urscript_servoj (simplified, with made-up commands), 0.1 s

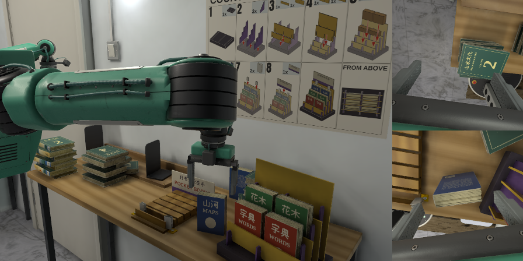R joints 108 73 -121 115 90 -75 17, 484 -405 920, -1 2 -100, 39 -92 -2, 110. L joints 131 85 -115 114 -81 102 -151, 442 491 1096, 1 0 -100, 0 -100 0, 110. Torso joints 628. Base. Camera -147 -945 1283, 70 67 -24, 69 -73 -1
right: servoj([1.8801, 1.2732, -2.1062, 2.0049, 1.5721, -1.3116, 0.3024])
right: rq_move(0)
left: servoj([2.2911, 1.4866, -2.0145, 1.9853, -1.4105, 1.7884, -2.6377])
left: rq_move(0)
set_torso([0.628])
set_base([0.000, 0.000, 0.0000])

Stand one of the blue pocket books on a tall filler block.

right: servoj([1.8549, 1.2593, -2.1409, 1.9954, 1.5386, -1.2600, 0.3215])
left: servoj([2.2926, 1.4865, -2.0133, 1.9854, -1.4091, 1.7909, -2.6374])
set_torso([0.627])
set_base([0.000, 0.000, -0.0001])
